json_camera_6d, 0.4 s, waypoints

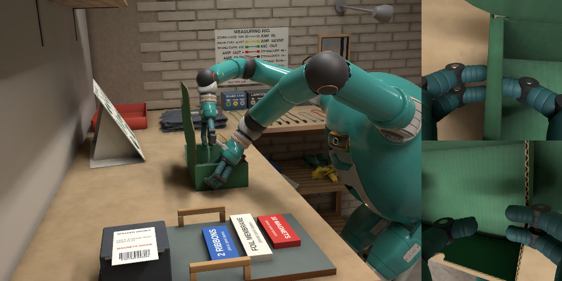R -3 22 1364, 4 99 -10, -15 11 98, 26, tips 0 -22 130, 12 21 130, -12 21 130. L -11 125 1174, -61 79 10, -17 -25 95, 5, tips 0 12 128, 12 -11 131, -12 -11 130. Base. Camera 455, -3 -96 -27
{"right": {"position": [-0.003, 0.022, 1.364], "rotation": [-0.987, 0.026, -0.158, -0.155, 0.105, 0.982], "gripper": 0.026, "thumb": [0.000, -0.022, 0.130], "index": [0.012, 0.021, 0.130], "middle": [-0.012, 0.021, 0.130]}, "left": {"position": [-0.011, 0.125, 1.174], "rotation": [-0.775, -0.563, -0.289, -0.171, -0.254, 0.952], "gripper": 0.005, "thumb": [0.000, 0.012, 0.128], "index": [0.012, -0.011, 0.131], "middle": [-0.012, -0.011, 0.130]}, "base": [0.000, 0.000, 0.000]}

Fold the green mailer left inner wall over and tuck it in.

{"right": {"position": [-0.001, 0.032, 1.367], "rotation": [-0.987, 0.047, -0.154, -0.147, 0.122, 0.982], "gripper": 0.033, "thumb": [0.000, -0.022, 0.129], "index": [0.012, 0.029, 0.135], "middle": [-0.012, 0.027, 0.134]}, "left": {"position": [-0.014, 0.122, 1.174], "rotation": [-0.764, -0.578, -0.288, -0.162, -0.260, 0.952], "gripper": 0.012, "thumb": [0.000, 0.016, 0.128], "index": [0.012, -0.014, 0.131], "middle": [-0.012, -0.015, 0.131]}, "base": [0.000, 0.000, 0.000]}
